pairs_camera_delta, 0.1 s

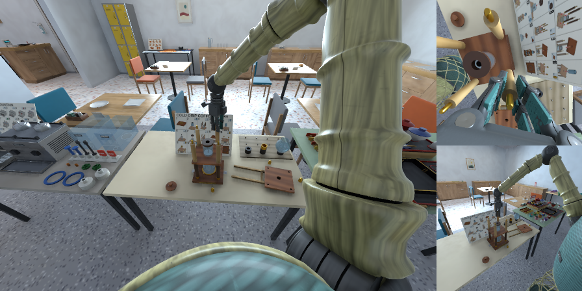R -5 -105 813, 0 75 66, 55 -55 62, 20. Base. Head -27 41. Camera 771, 0 -76 -66

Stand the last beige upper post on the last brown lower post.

position x=+1 y=-1 z=+0 rotation rx=+0.0 ry=+0.0 rz=-0.1 grip=-20 | base forward=+0 left=+0 turn_left=+0.0
